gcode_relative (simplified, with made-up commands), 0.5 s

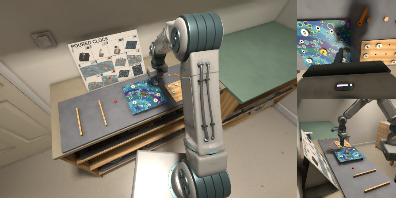R 576 148 94, -1 -1 -100, 50 -86 0, 22. Base. Camera -3 156 697, 59 4 -80, 7 -100 0

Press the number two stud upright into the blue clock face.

G91 G1 X9.1 Y20.1 Z1.5 A0.3 B-0.3 C-0.7 S15.3
